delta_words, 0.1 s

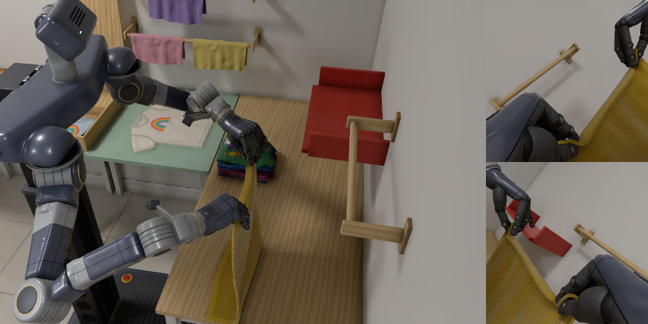R -16 807 747, 47 80 36, 64 -59 49, 0, tips 12 43 125, 22 51 126, 1 51 128, -13 47 122, -28 49 110. L 21 807 968, 39 82 -42, -55 58 60, 0, tips 14 -38 125, 22 -51 126, 3 -48 126, -12 -47 122, -28 -88 110. Base. Camera 1982, 0 64 77, 100 0 0

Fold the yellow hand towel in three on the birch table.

R right 25 down 26 near 6 tipaway 1 cw 2 tipright 1t507538481i497478489m504486492r500501500l500500500 L right 25 down 26 near 3 tipnear 1 ccw 4 tipright 1t506466482i497520491m502511494r500499500l500499500 B500500500
